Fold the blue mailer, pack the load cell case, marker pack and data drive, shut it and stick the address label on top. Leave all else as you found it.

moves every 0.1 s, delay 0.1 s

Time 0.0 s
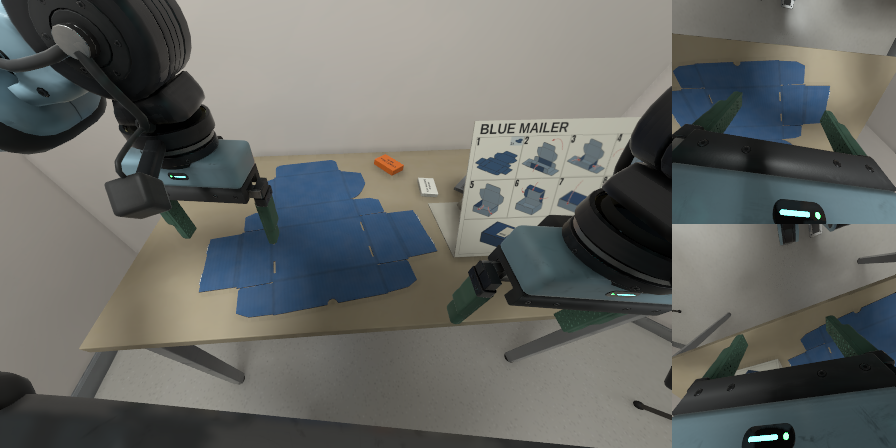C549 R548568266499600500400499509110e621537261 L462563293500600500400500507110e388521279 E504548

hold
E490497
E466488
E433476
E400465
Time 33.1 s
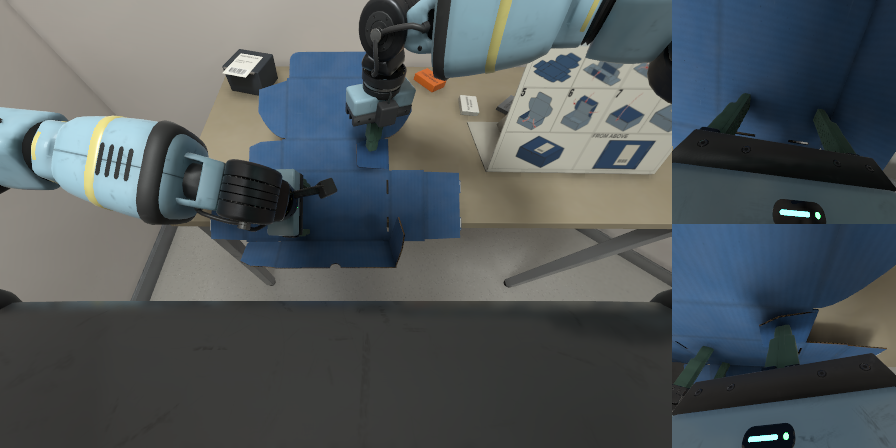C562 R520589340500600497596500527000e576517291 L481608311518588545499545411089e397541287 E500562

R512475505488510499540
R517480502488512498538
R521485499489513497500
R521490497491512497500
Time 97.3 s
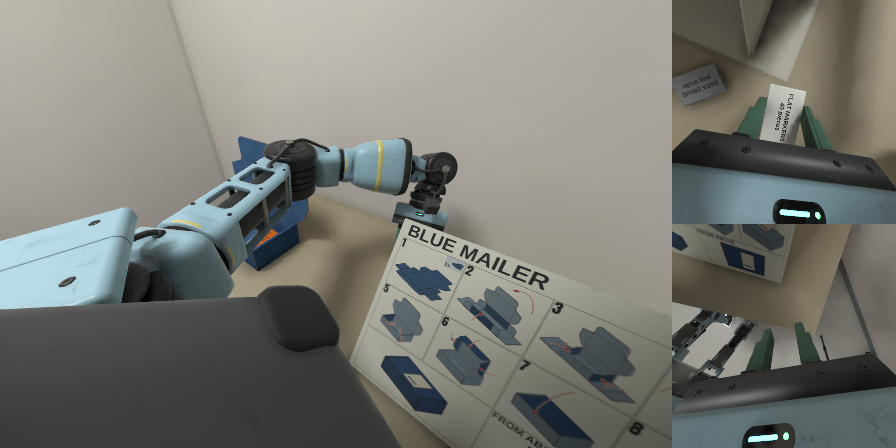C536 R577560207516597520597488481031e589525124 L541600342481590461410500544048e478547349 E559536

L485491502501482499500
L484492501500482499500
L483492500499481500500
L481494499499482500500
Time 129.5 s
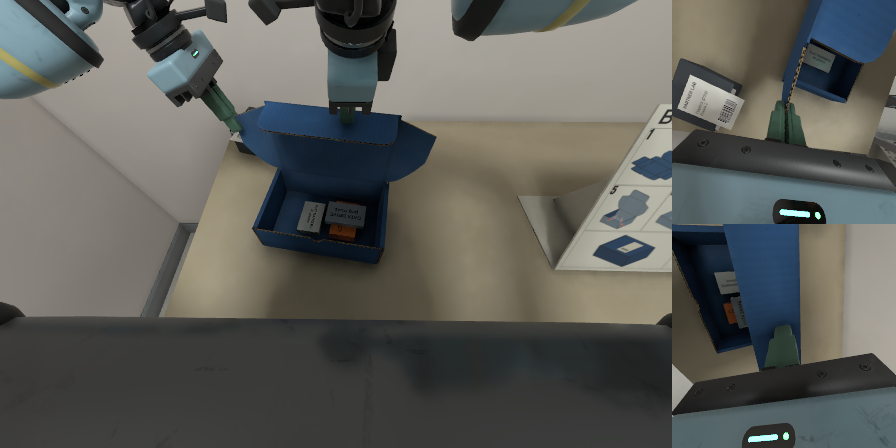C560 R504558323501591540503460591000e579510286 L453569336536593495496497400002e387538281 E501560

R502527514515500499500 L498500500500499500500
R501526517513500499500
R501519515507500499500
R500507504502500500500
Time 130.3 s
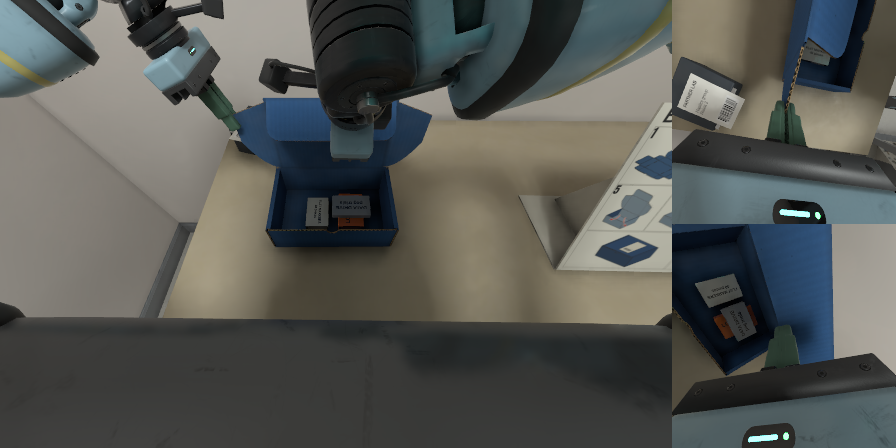C560 R505563320501582557502443582000e580509286 L453568336536593496497497400002e387537280 E501560

R524476481487498507500
R530474486485497508540
R536479496484497509540
R541487506484497510540e546517481
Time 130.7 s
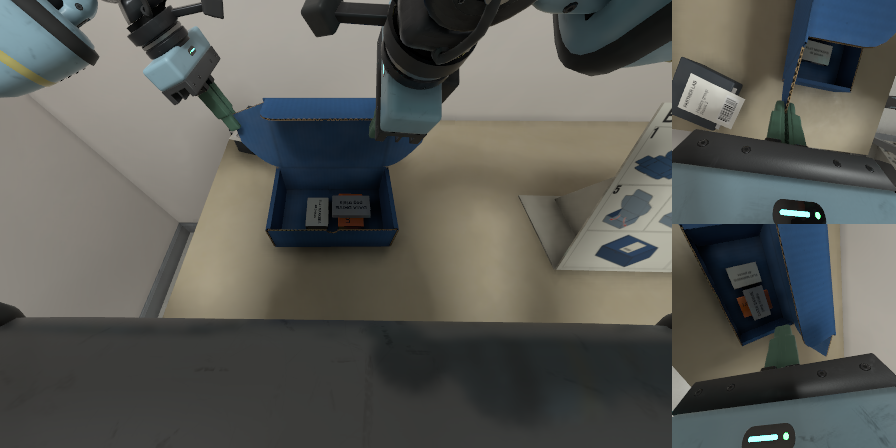C560 R518552313488592537505463593012e600510278 L453568336536593496497497400002e387537280 E501560

R545494515484497511532e543520480
R547497519485497512500
R548498521485497511500
R545499519486497510500
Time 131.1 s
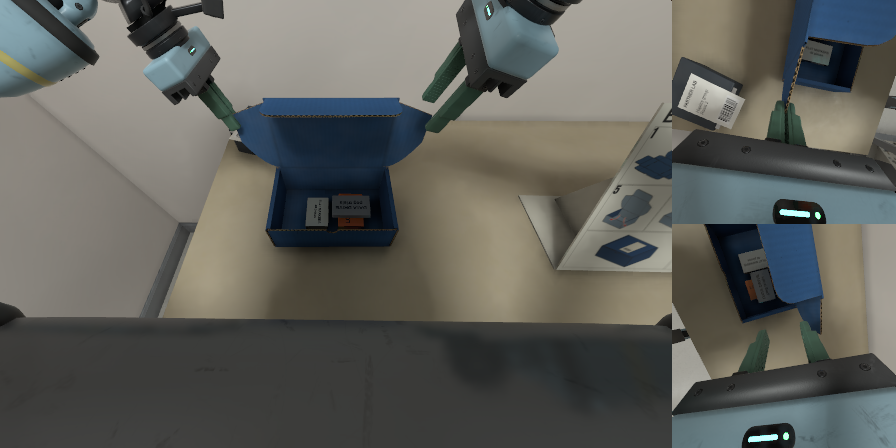C560 R536550319472594518505483598044e613517272 L453568336536593496497497400002e387537280 E501560

R527500512492499506500
R509500504498500502500
hold
hold
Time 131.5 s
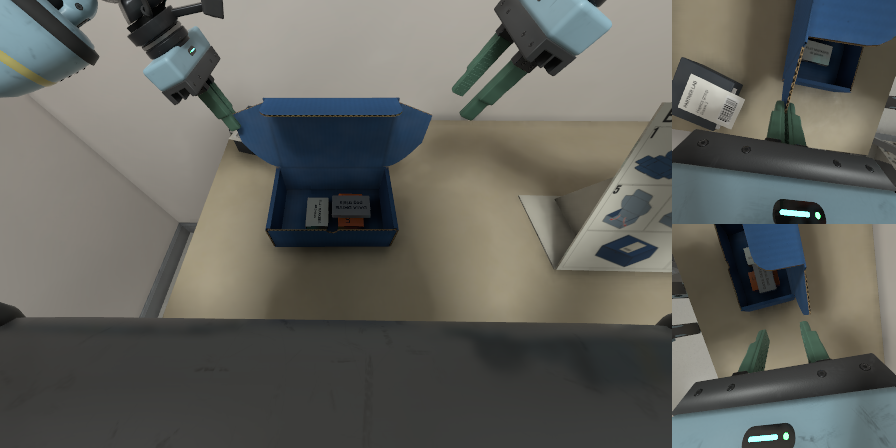C560 R546550323464593507504494600044e619522269 L453568336536593496497497400002e387537280 E501560

hold
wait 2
R500501501
hold
hold
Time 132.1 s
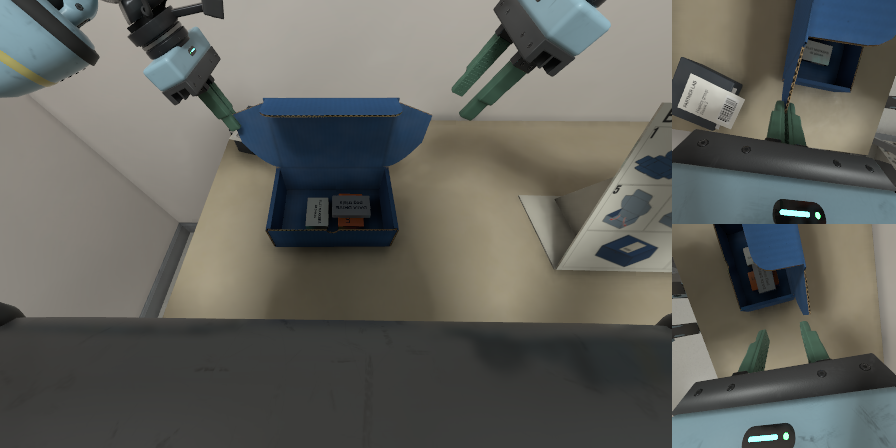C560 R546550323464593508504493600044e619522269 L453568336536593496497497400002e387537280 E501560

hold
R501504512497499500500
R502508525494497500500 L500500500500498501500
R503510530493497500500
R502510528494497500500 L499501501500498500500
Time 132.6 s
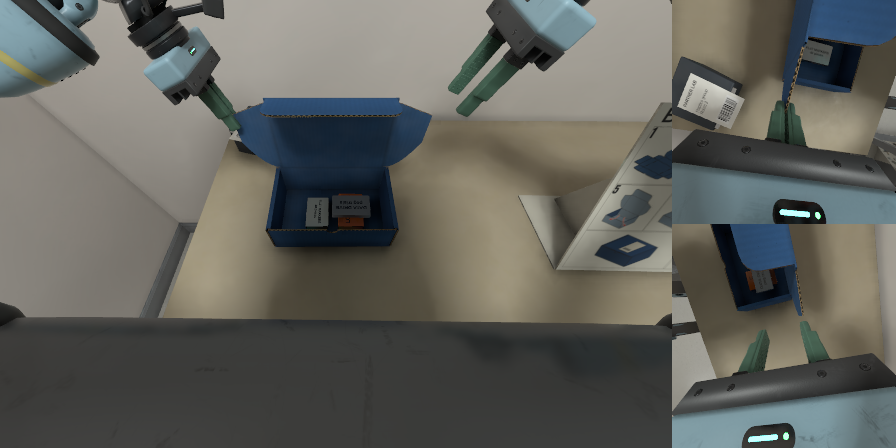C560 R546552330464593501502499600044e613524274 L453568336536593497499497400002e386537280 E501560

R498515516
R494520504e496506505
R492522499500500500500e500505501
R492521499 Le499497499
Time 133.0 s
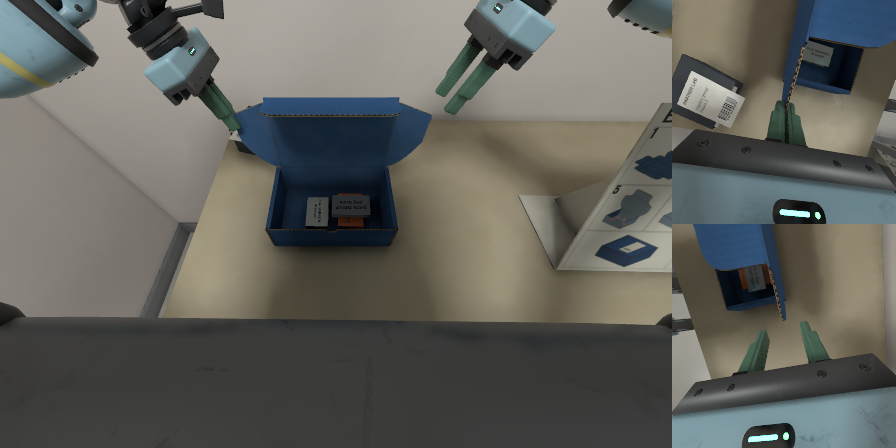C560 R546559336464593496499504600044e609526278 L453568336536593497500497400002e386537280 E501560

R492522499
R492519499
R495514499
hold
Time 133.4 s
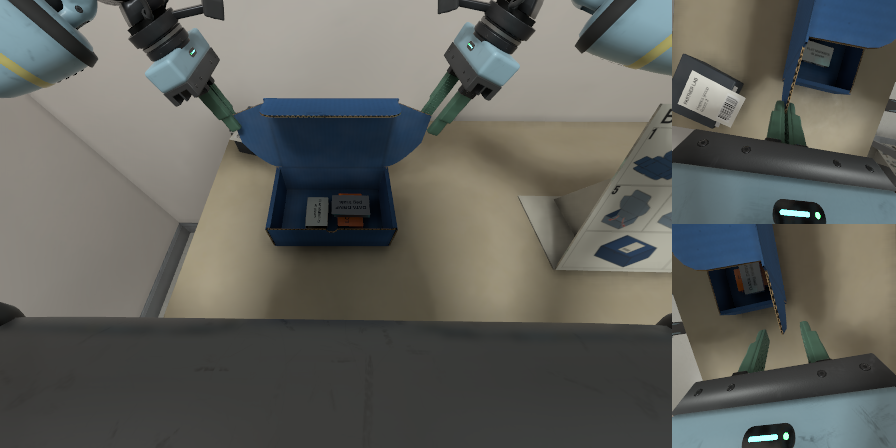C560 R542569335464593496499504600044e609529278 L452568336536593497500497400002e386537280 E501560

R500500500
R500500500500500500494
hold
R500500500500500500494
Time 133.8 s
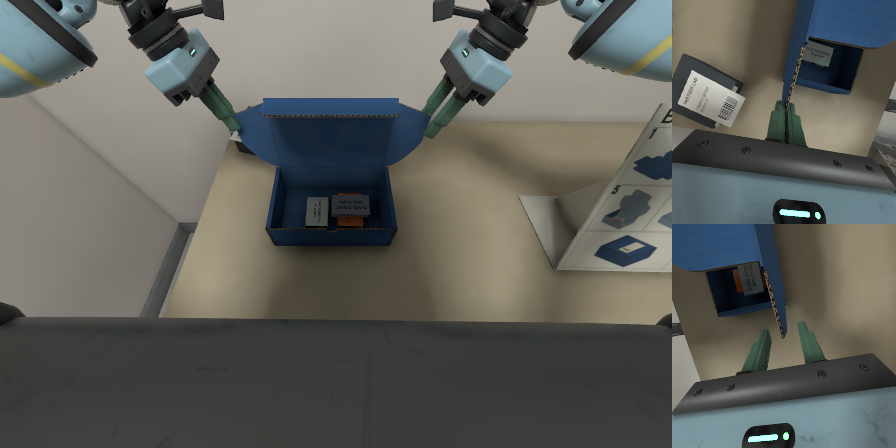C560 R542569336464593496499504600038e609529278 L452568336536593497500497400002e386537280 E501560

hold
R500500500500500500494
hold
R500500500500500500494
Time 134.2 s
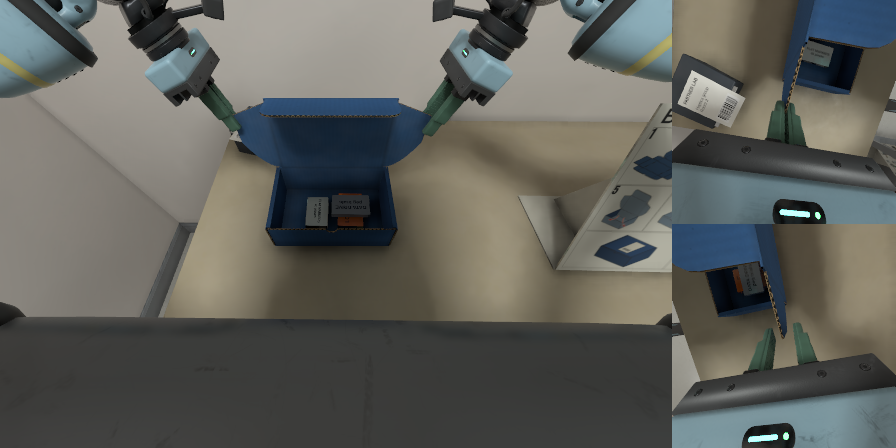C560 R542569336464593496499504600026e609529278 L452568336536593497500497400002e386537280 E501560

hold
R500500500500500500494
hold
R500500500500500500495
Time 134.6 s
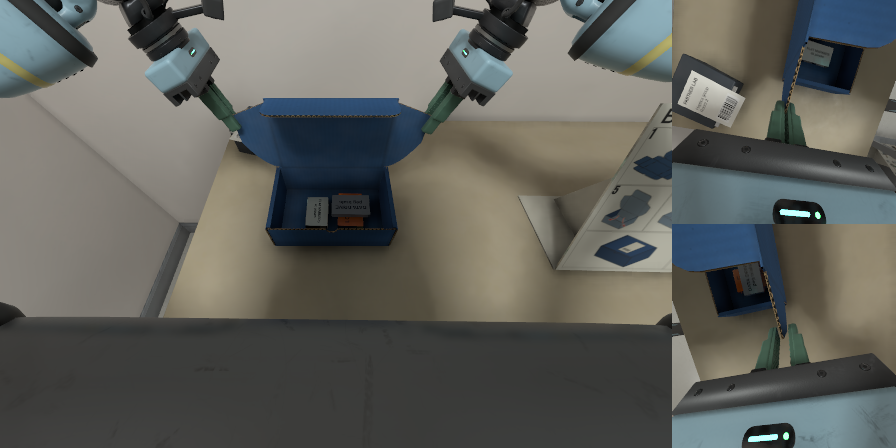C560 R541569336464593496499504600014e609529278 L452568336536593497500497400002e386537280 E501560

hold
R500500500500500500497
hold
R500500499500502500497 L500500500500499500500
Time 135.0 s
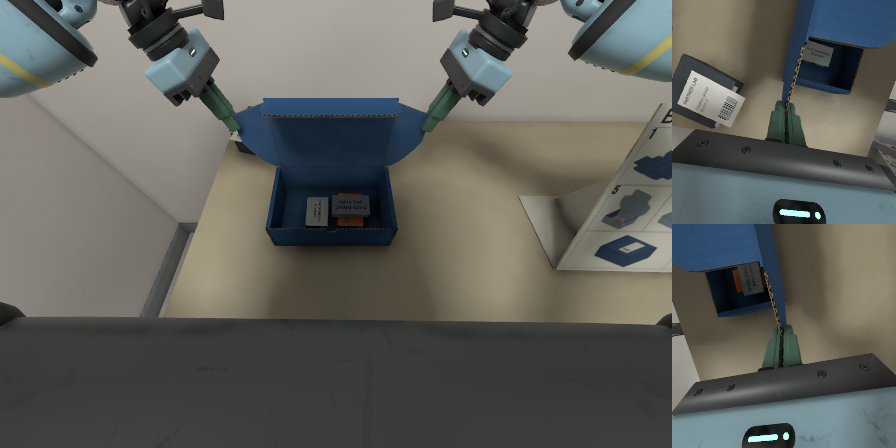C560 R541569336464593497499503600003e609529278 L452568336536593497500497400002e386537280 E501560

R500500498500508500500 L501500498500492501500
R500500497500514499500 L501500497500485501500
R499500497500518499504 L501500497500482501500
R498500497500519499500 L502500497500481501500
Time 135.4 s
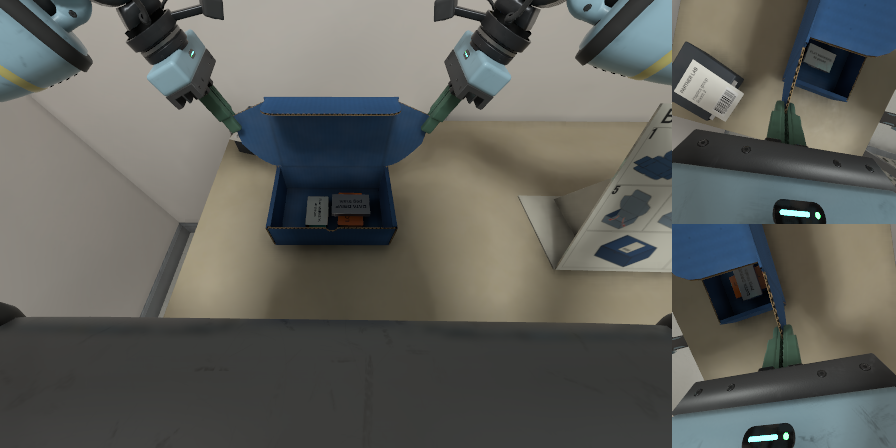C560 R541569335464593502514503599002e611529277 L453568335535593502515497401002e384537279 E501560

R497500497500519499500 L503499497500481501500
R497500498500519499500 L504499498500482501500
R496500498500518499500 L504499498500482501500
R495500498500518499500 L505500498500482500500
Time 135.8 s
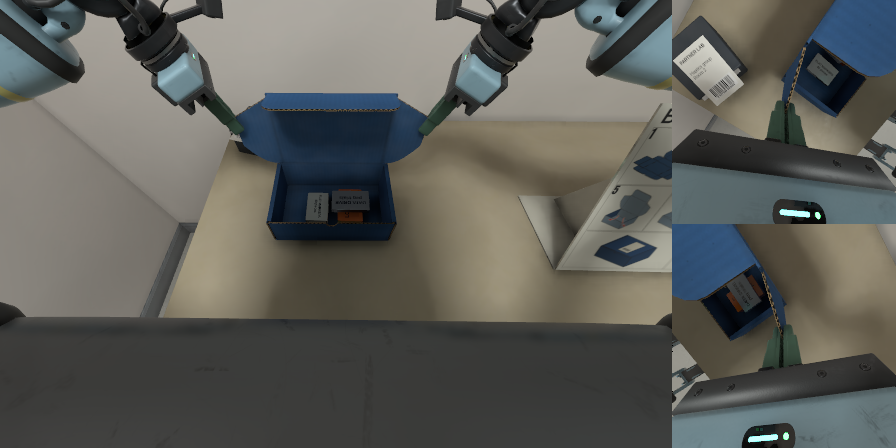C560 R540569334467594512542503591002e614528274 L454568334532594512542497409002e382536277 E501560

R494500498500519499500 L506499498500482500500
R494500498500519499500 L506499499500481501500
R493500499499518499500 L507499499500481501500
R493500500500518499500 L507500499500482500500
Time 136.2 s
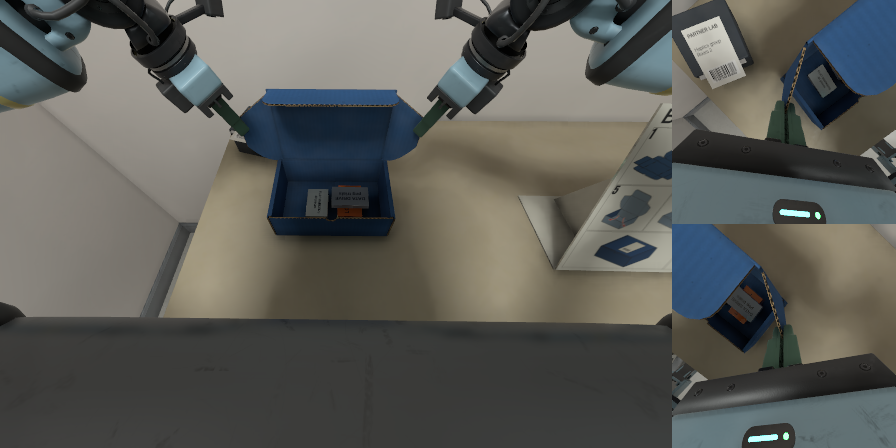C560 R538569333473594520566503575002e614525274 L456568333527594521566498425002e382534276 E501560

R492500500500518499500e496496502 L508500500500482500500e506492504
R492500500500519499500e491490504 L508499500500482501500
R492500501500519499500 L509499501500482501500
R492500502500518499500 L509500502500482500500
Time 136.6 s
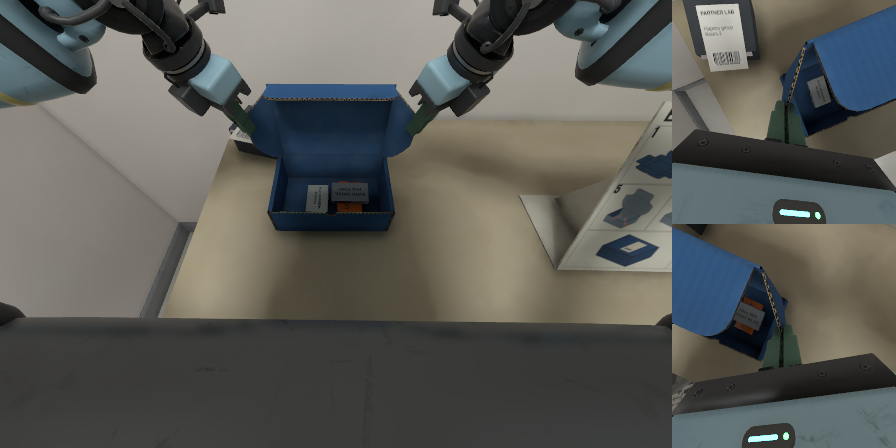C560 R535568332480594527584502554002e611522276 L459567333519594527584498446002e384531278 E501560

R491500502500518499500 L509500502500482500500
R491500503500519499500 L509500503500482501500
R491500504500519499500 L509500504500481501500
R491500504500518499500 L509500504500481500500
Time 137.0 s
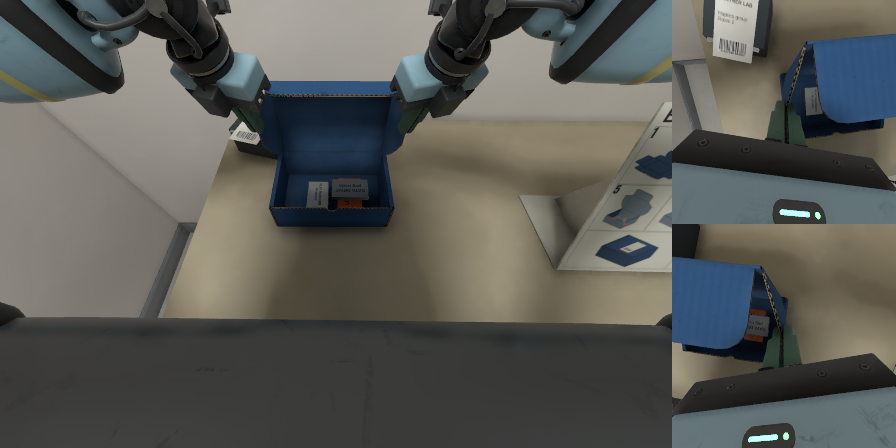C560 R531568334490594531596501528002e605519279 L463568334510594531596499471002e390529282 E501560

R490500505500518499500 L509500505500482500500
R490500505500518499500 L510500506500482501500
R491500506500518499500e478490507 L510500506500482501500
R492501506502517499500e480492506 L509501505501483500500
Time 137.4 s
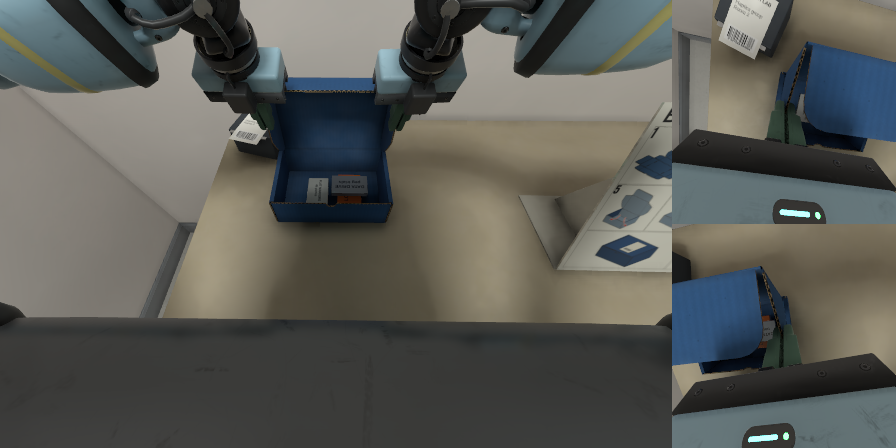C560 R527568336499595532600500501002e597516282 L468567336500595533600500499002e398527286 E501560

R495505502508511499500 L505505502508489500500
R498509497515504500500 L502509497515496500500
R501511495517500500500 L500511494517500500500
R501512495518500500500 L500512495518500500500
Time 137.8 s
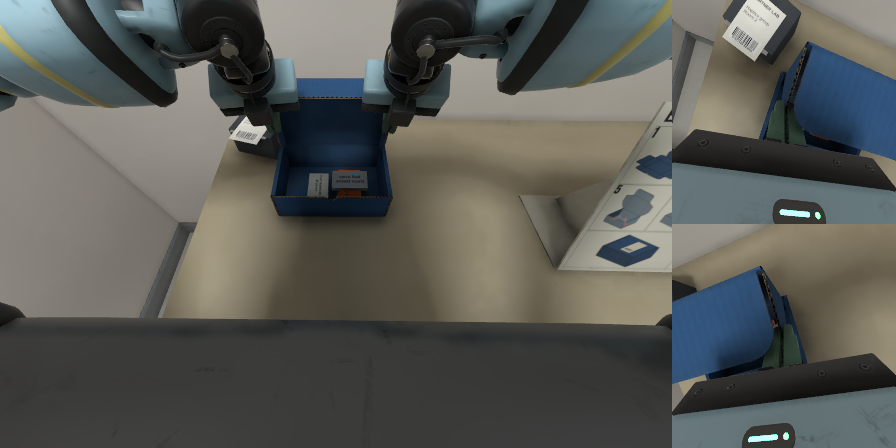C560 R525570336504589546599502488002e593514283 L469570336495588547599499512002e400527287 E501560

R500514497518500500500e503502499 L500513497518500500500e492506497
R500514498518500500500e500507502 L500514498518500500500
R500515498518500500500e500511504 L500514498517500500500
R500516500518500500500 L500515499518500500500
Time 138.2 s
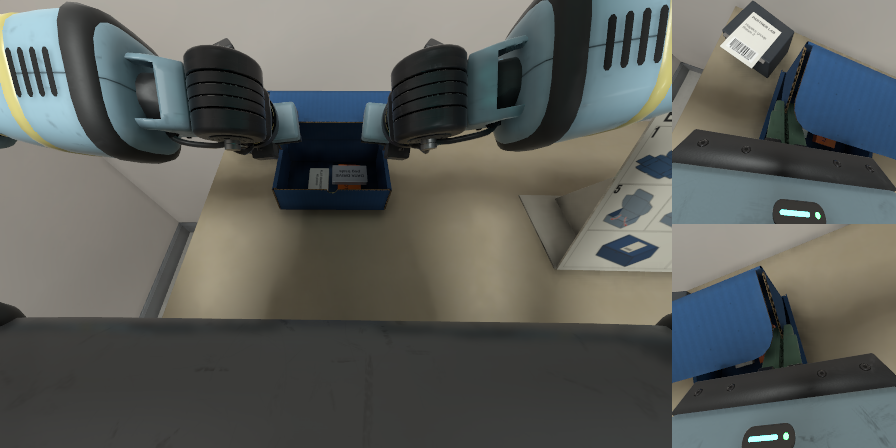C560 R525576335504573569599504489002e596516283 L469576335495572569599496511002e397530286 E501560

R500517501518500500500 L500516500518500500500
R500516501517500501500 L500515501516500499500
R500510501511500501500 L501509501510500499500
hold
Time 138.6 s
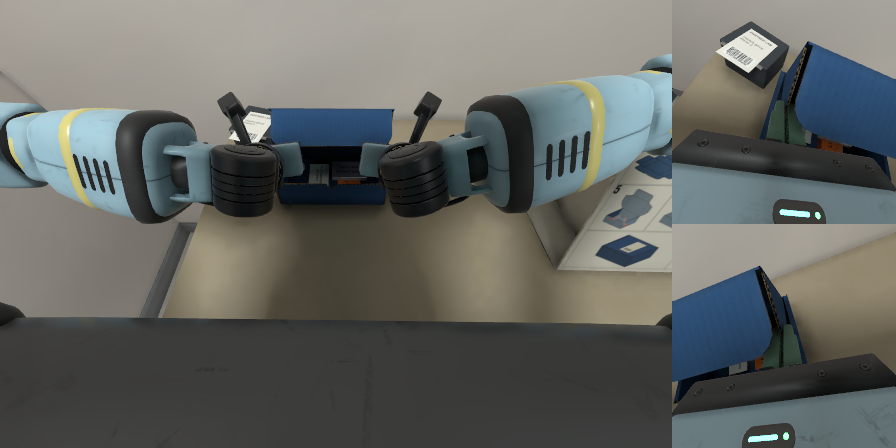C560 R525583335504552586599507491002e594525286 L469583335495551586599493510002e397539287 E501560

hold
hold
R500501500500500500516
hold
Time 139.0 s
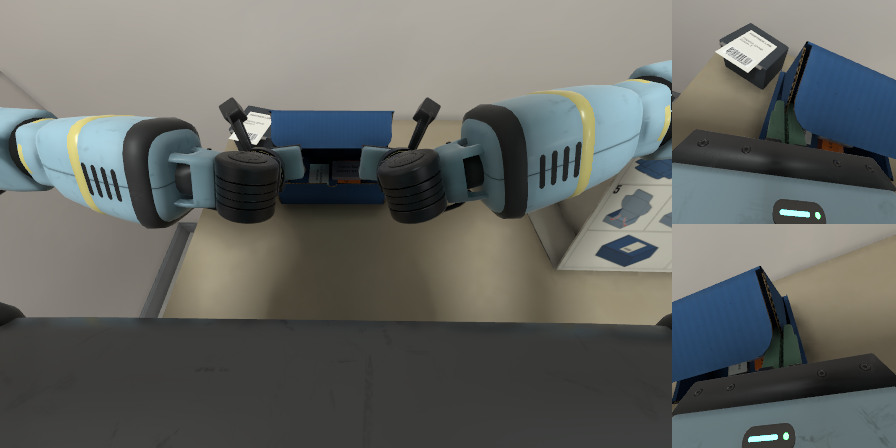C560 R525583335504552585599507491004e594525286 L469582335495552585599493510002e397539287 E501560

hold
hold
R500499498
R500495488e498495499
R502491478e503490497
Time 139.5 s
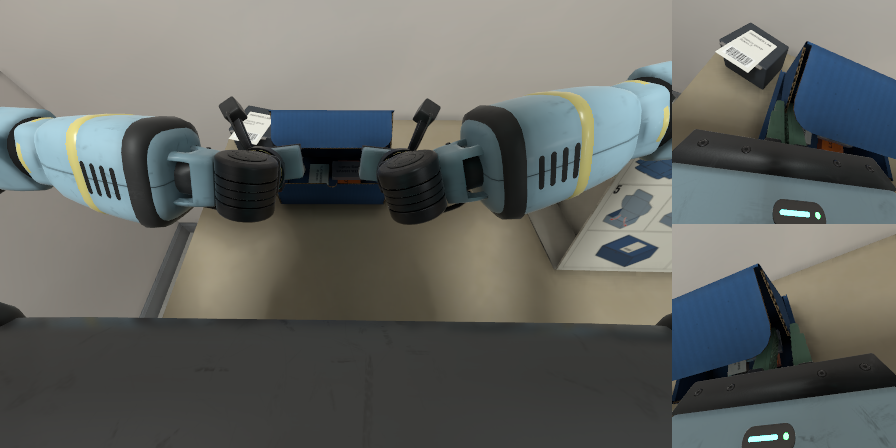C560 R525583334504552585599507491019e594525286 L469582335495552585599493510002e397539287 E501560

R518490480e517493490
R534490489500500500540e534492481
R531490497497496497500
R518491499494492494500
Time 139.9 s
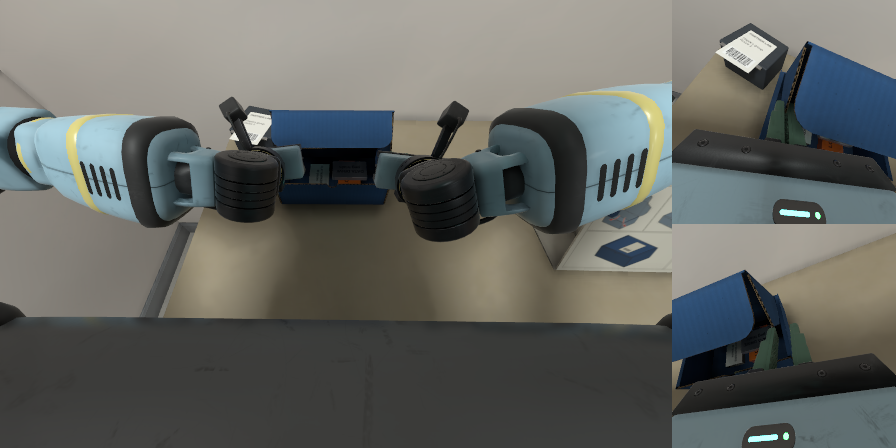C560 R532579327504552586599507491022e601521281 L469582335495552585599493510002e397539287 E501560

R507489500493490491500
R502491500491489490500
R501490501491488490500
R501490501491487490500
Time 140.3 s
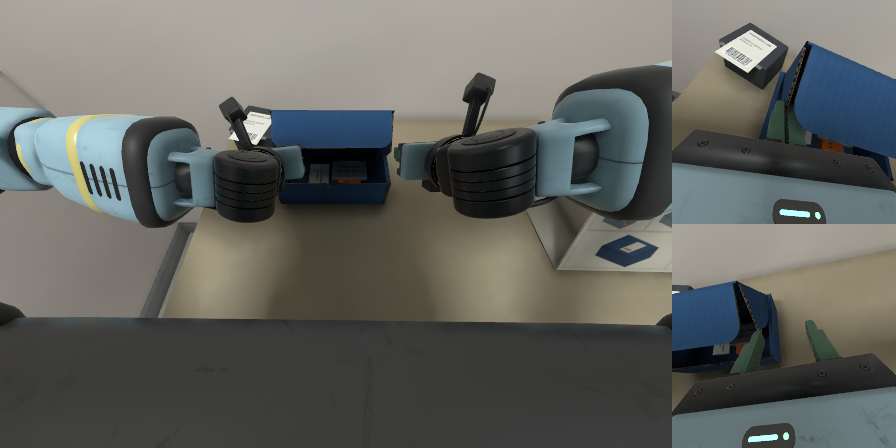C560 R537574327498562578599493508058e610513273 L469582335495552585599493510002e397539287 E501560

R501490500491488490500
R500490501491488490500e505493493
R500490501491488491500e505496494
R501490501491488491500e504499496
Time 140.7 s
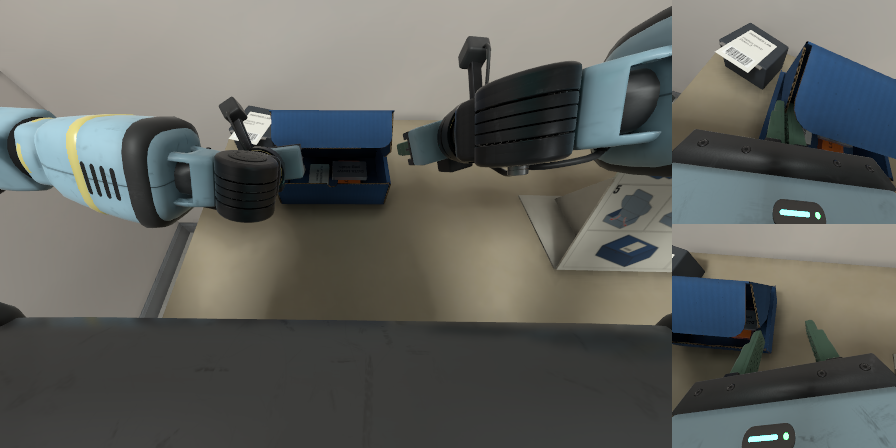C560 R537570327495571570595482525058e612509270 L469582335495552585599493510002e397539287 E501560

R501489500492487490500e502500498
R501491500492487490500e498498500
R501491501491488490500
R500490501491488490500
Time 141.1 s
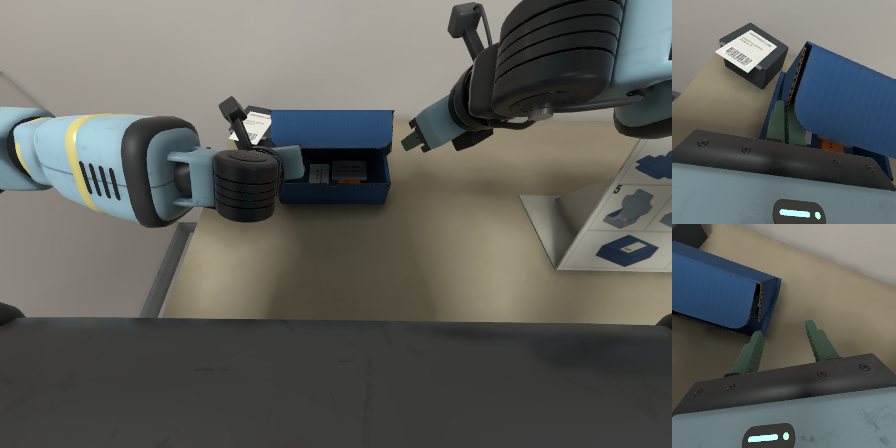C560 R538566327493581559585474545058e613509269 L469582335495552585599493510002e397539287 E501560

R500489500491488490500e493497504
R500489500492487490500e494502506
R499491501491487490500e491500507
R498492502491488491500
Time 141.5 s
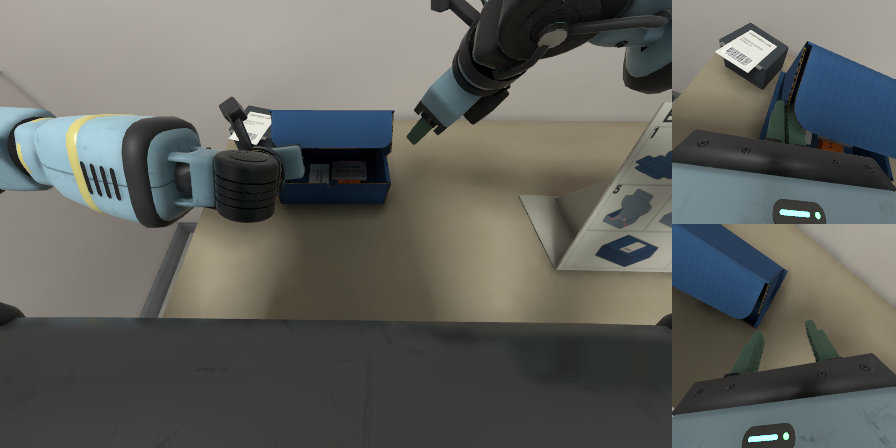C560 R538561327496588546571470564058e610507270 L469582335495552585599493510002e397539287 E501560

R492493503491488493500
R485494505490487495500
R479496508489486496500
R476497509489486497500
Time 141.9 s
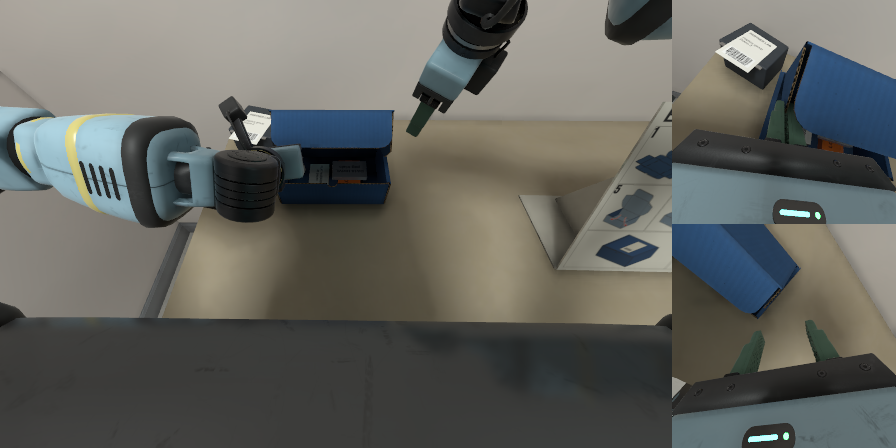C560 R534558328498595532553473580058e603506274 L469582335495552585599493510002e397539287 E501560

R474499509489486498500
R474498510490486499500
R474498510490486499500
R474498509489486498500
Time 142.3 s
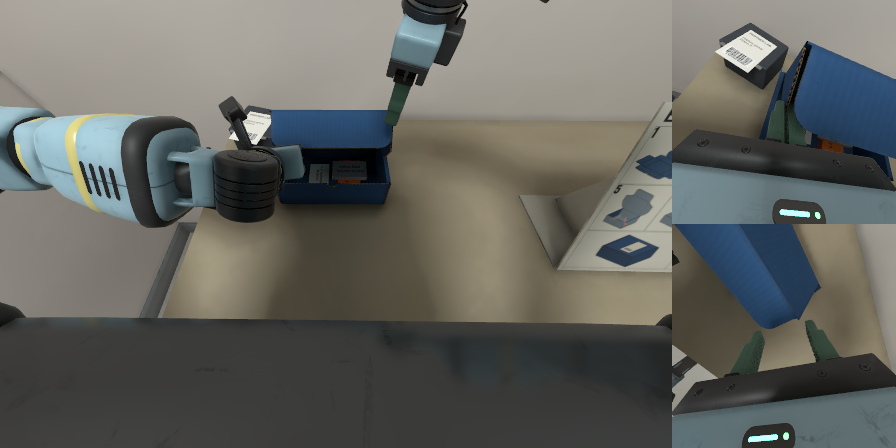C560 R523557333496599515534487593058e590507282 L469582335495552585599493510002e397539287 E501560

R473499509489486498500e457502511
R474498510489487498500e452502509
R476499510490487498500e450506508
R478503507490487498500
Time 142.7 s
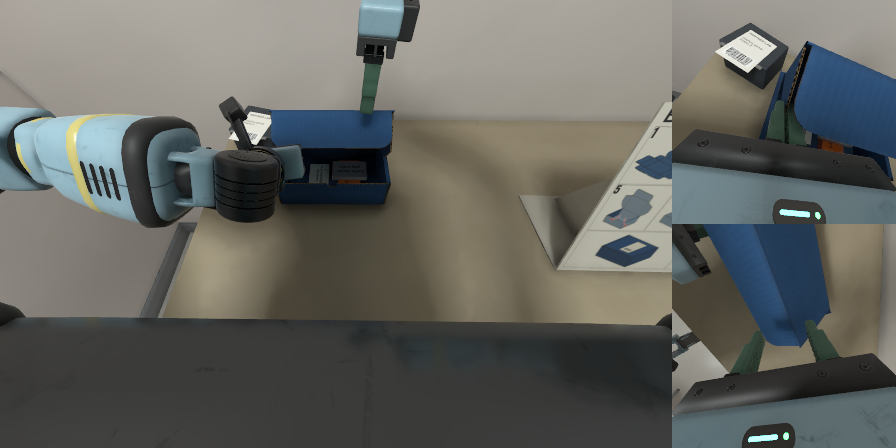C560 R512556337498600497513503599058e570509287 L469582335495552585599493510002e397539287 E501560

R485511503495492499500
R493521499
R500525497
R501525496501500500500
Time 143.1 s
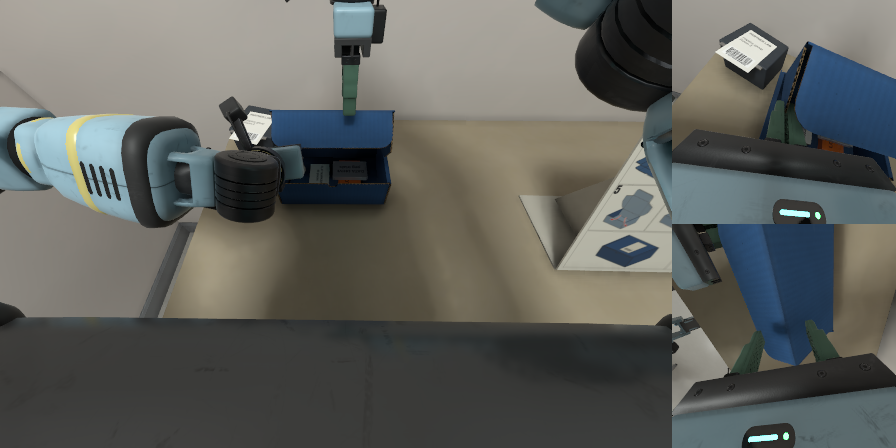C560 R505561338500599488501512599058e559514290 L469582335495552585599493510002e397539287 E501560

R500516498
hold
hold
R500500500
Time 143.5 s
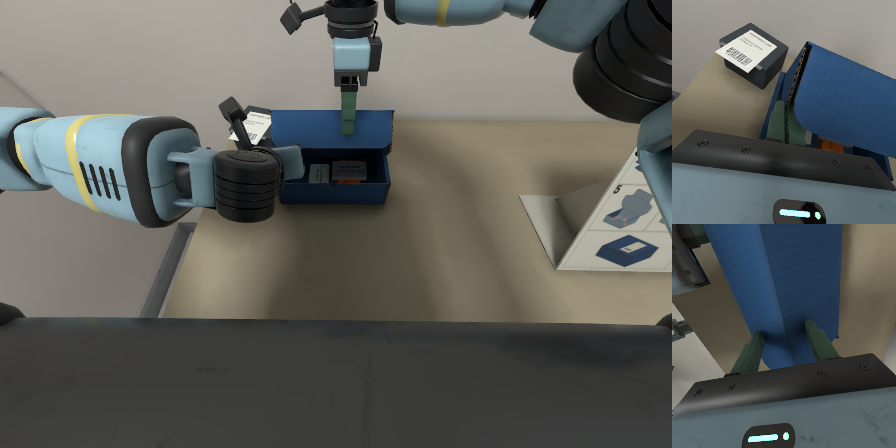C560 R505568337500599489501511599058e561517291 L469582335495552585599493510002e397539287 E501560

L500500500501500500516
hold
hold
hold
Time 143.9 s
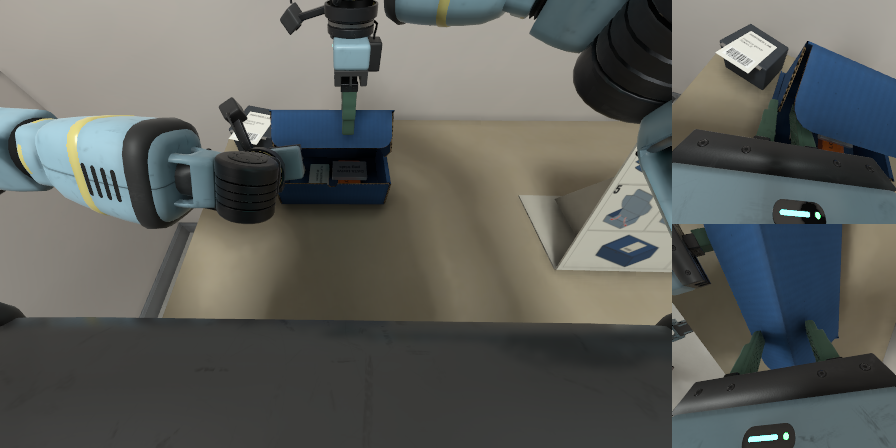C560 R505568337500599489501511599058e561517291 L469582335495551586599493510018e397539287 E501560

L500500498
L501496488
L499492478e497495499
L485489480e484491491
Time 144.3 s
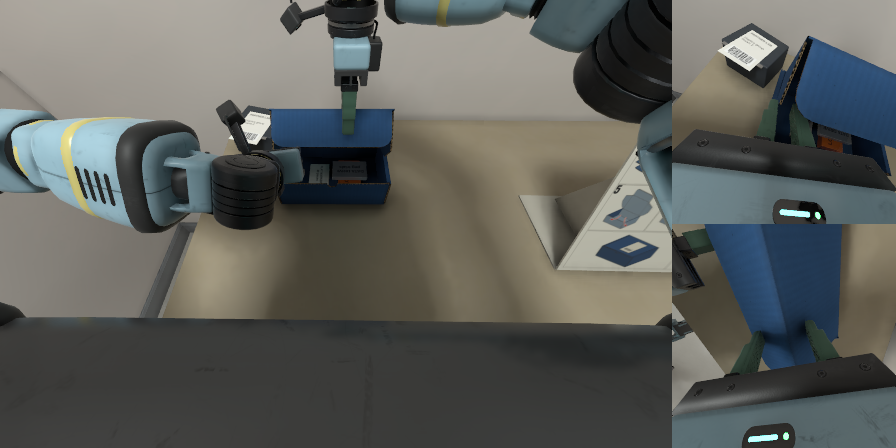C560 R505568337500599489501511599059e561517290 L469581330495551586599493510018e397538286 E501560

L471491489499500499494e470493481
L476498498496503495500e466496477
R500501499501500500500 L489505502494506491500e471500478
R500503498502500500500 L498509503492508490496e476505480
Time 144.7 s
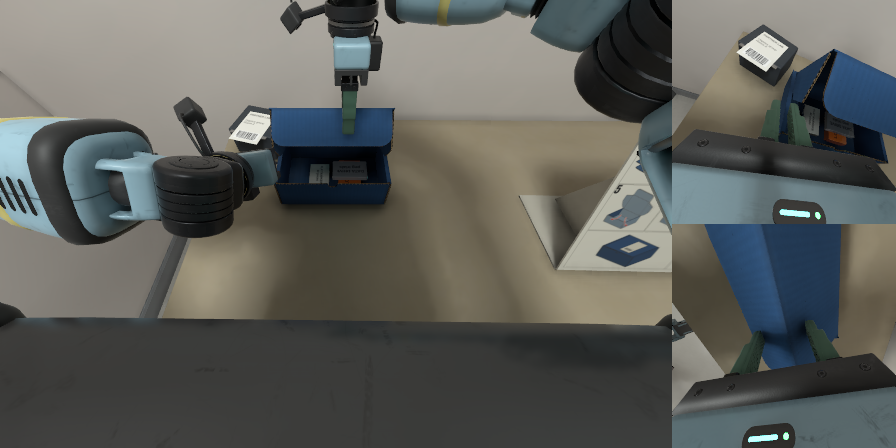C560 R505567337500599489501510599059e561517291 L461579328501555584599488507012e387536280 E501560

R500504497504500500500 L501511504491509489500e477506480
R500505496505500500500 L502512504491509488497
R500505496504500500500 L503511504492509487500
R500505496504500500500 L503512504492509488500
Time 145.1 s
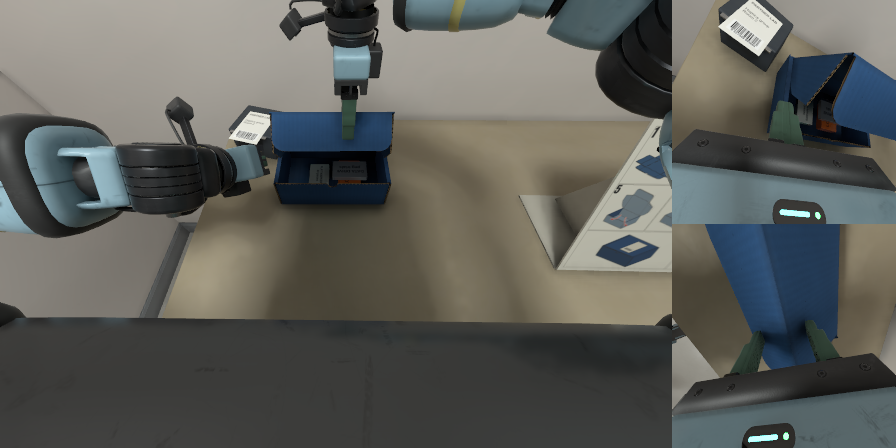C560 R505569336500600497501503600059e565515290 L461584330524563573595469496000e375539270 E501560

R500505496504500500500 L502512503492508489500
R500505496504500500500 L502512502494505492500
R500505496504500500500 L503514501497503496500
R500505497504500500500 L504515501
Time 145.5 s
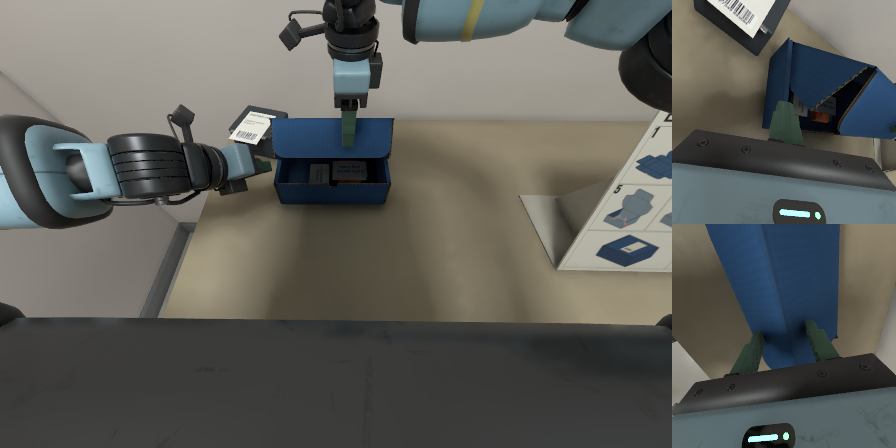C560 R505571334500600503501497600059e568515290 L462589331537566566590457492000e372541266 E501560

R500506497504500500500 L503515500e503506503
R500509499505500500500 L502509500e501501502
R501512501507500500500
R501514503508500500500 L500506499499500500500
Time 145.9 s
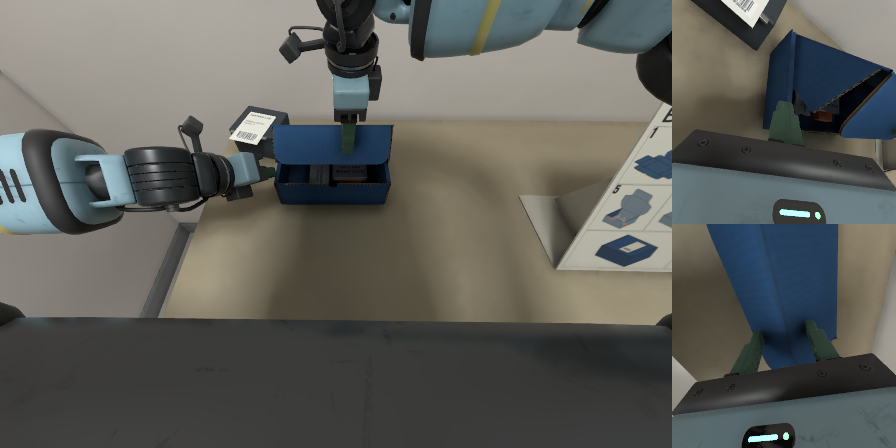C560 R505574334500599511501489599059e571514289 L463593331538565566590457490000e372544267 E501560

R501514504507500500500
R500513504506500500497
R500514504505500500509
R501514503506500500500
